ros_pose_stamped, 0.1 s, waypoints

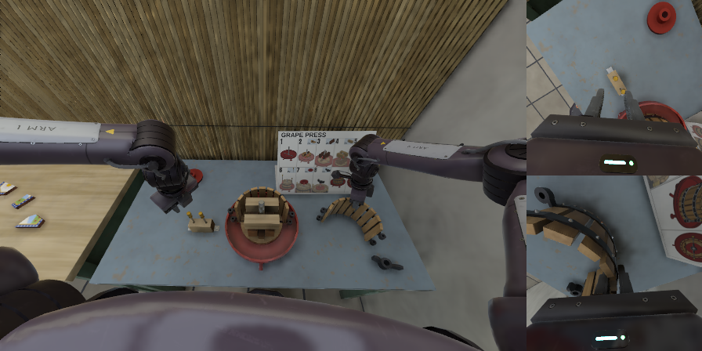R 524 -330 102, -9 -24 -97, 94 -35 0, 13. L 382 293 240, 13 23 -97, 86 -51 -1, 36. Base. Camera 132 8 734, 62 6 -78, 10 -99 0
right_pose: {position: {x: 0.5245, y: -0.3304, z: 0.1018}, orientation: {x: 0.814, y: 0.566, z: -0.106, w: 0.074}}
right_gripper: {position: 0.0129}
left_pose: {position: {x: 0.3819, y: 0.2928, z: 0.2396}, orientation: {x: -0.861, y: -0.491, z: -0.112, w: 0.067}}
left_gripper: {position: 0.0359}
base: {forward: 0.0000, left: 0.0000, turn_left: 0.000}

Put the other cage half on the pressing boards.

right_pose: {position: {x: 0.5196, y: -0.3238, z: 0.1306}, orientation: {x: 0.849, y: 0.513, z: -0.110, w: 0.068}}
right_gripper: {position: 0.0015}
left_pose: {position: {x: 0.3815, y: 0.2932, z: 0.2398}, orientation: {x: -0.859, y: -0.497, z: -0.108, w: 0.064}}
base: {forward: 0.0003, left: 0.0000, turn_left: 0.000}
